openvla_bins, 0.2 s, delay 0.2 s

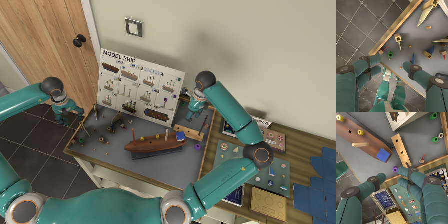R 110 21 931, -10 55 83, 65 -60 47, 20, tips 0 -19 146, 12 18 147, -12 18 146. L -440 35 965, -8 54 84, 93 -27 26, 40, tips 0 29 146, 12 -28 147, -12 -27 147. Base. Camera 1839, 8 -55 -83

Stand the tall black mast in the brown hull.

150 130 137 128 135 138 41 128 128 128 128 128 128 128 128 128 128 128 128 128 128 128 81 128 128 128 128 128 128 128 128 128 128 128 128
